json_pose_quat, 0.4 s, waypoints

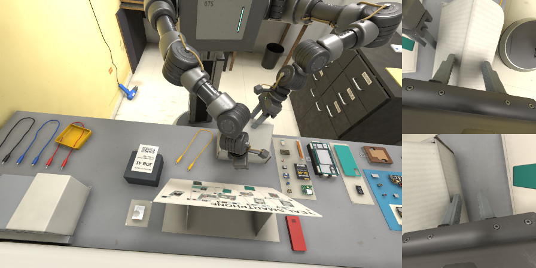R 639 57 917, -5 44 -90, 97 -18 -14, 30. L 505 100 1010, 13 -37 -92, -96 17 -21, 52. Base. Camera 929 -205 1584, -54 12 -83, 11 99 7
{"right": {"position": [0.639, 0.057, 0.917], "rotation": [0.192, -0.759, -0.610, -0.121], "gripper": 0.030}, "left": {"position": [0.505, 0.100, 1.010], "rotation": [0.068, 0.614, -0.763, 0.190], "gripper": 0.052}, "base": [0.000, 0.000, 0.000]}

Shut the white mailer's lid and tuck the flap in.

{"right": {"position": [0.636, 0.058, 0.912], "rotation": [0.191, -0.759, -0.610, -0.122]}, "left": {"position": [0.522, 0.096, 0.990], "rotation": [0.067, 0.614, -0.763, 0.190]}}
